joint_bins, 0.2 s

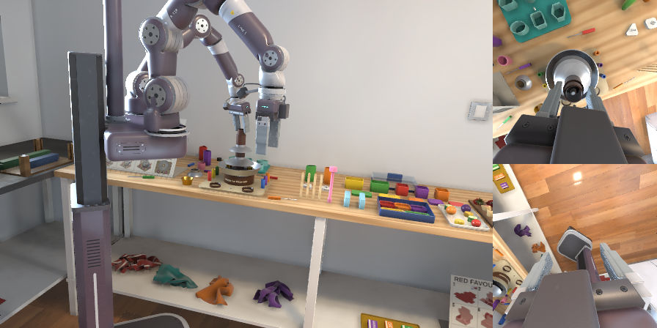R joints 46 -7 38 104 0 46 0, 277 -408 1136, 0 0 -100, -71 -70 0, 94. L joints 9 31 11 101 -6 22 16, 513 265 1062, 23 8 -97, 33 -94 1, 48. Torso joints 823. Base. Camera -193 -1256 1337, 42 87 -25, 90 -42 6

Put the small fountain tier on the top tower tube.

128 128 128 128 128 128 128 255 129 117 123 130 128 142 133 174 128 128 128 128
